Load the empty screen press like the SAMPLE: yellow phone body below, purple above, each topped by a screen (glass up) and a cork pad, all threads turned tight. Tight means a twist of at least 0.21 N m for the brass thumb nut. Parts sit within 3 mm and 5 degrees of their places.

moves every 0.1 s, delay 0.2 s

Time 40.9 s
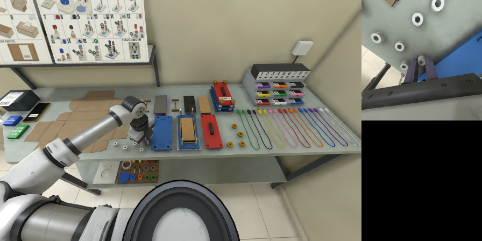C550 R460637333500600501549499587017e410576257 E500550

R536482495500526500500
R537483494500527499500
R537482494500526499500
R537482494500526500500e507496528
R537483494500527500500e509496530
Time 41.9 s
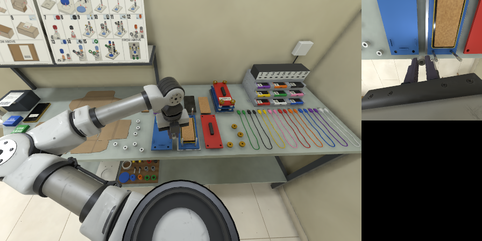C550 R497617327500600501599500515017e418567284 E500550

R505504500500504500500
R502502500
hold
hold
hold
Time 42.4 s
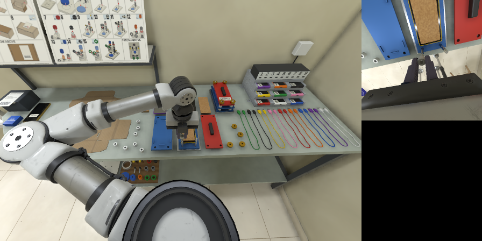C550 R502618326501600501600499502017e420568288 E500550

R501501500
R501503500
R501505500
R500506500
R500506499
hold
R500501500
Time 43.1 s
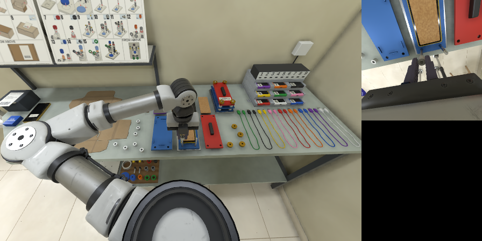C550 R502620326501600501600499502017e420569288 E500550

hold
hold
R500511500
R500523500
R501529500
R501529500
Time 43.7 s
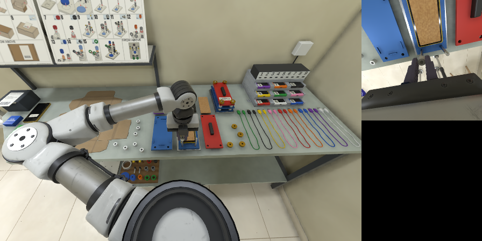C550 R502624326501600501600499502017e420571288 E500550

R500523500
R500514500
R500506500
R500501500500500500510
R500500500500500500508
